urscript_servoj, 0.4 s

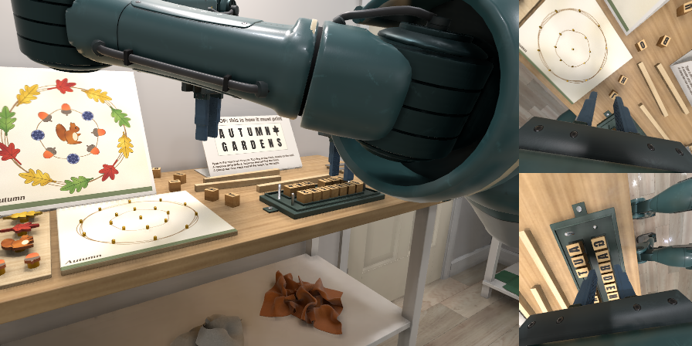R joints 92 20 -85 109 -86 95 -1, 371 -19 64, 1 0 -100, -100 -1 -1, 32. L joints 108 52 -89 104 -81 101 -88, 453 247 152, 8 5 -100, 64 -77 2, 31. Torso joints 276. Base. Camera -133 480 234, 83 -49 -25, -51 -86 2
servoj([1.6094, 0.3522, -1.4781, 1.9103, -1.5079, 1.6604, -0.0207]) # right
rq_move(181) # right
servoj([1.8794, 0.9082, -1.5556, 1.8164, -1.4171, 1.7608, -1.5284]) # left
rq_move(184) # left
set_torso([0.276])
set_base([0.000, 0.000, 0.0000])

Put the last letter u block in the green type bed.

servoj([1.6395, 0.3474, -1.4505, 1.8990, -1.4683, 1.6889, -0.0218]) # right
servoj([1.8777, 0.7469, -1.6386, 1.5250, -1.6394, 1.6334, -0.9654]) # left
set_base([0.000, 0.000, 0.0001])
